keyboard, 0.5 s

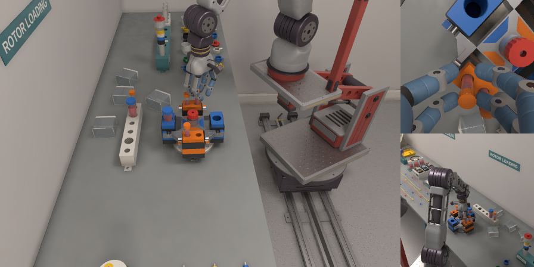R 1 622 881, 0 100 -1, -68 -1 -73, 16, tips 18 -16 146, 18 16 146, -18 16 146, -18 -17 146. Base. Camera 785, 0 68 73, 100 0 0

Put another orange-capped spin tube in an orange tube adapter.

> f7 z4 thumb 0 -2 0 index 0 3 0 middle 0 3 1 ring 0 -1 1
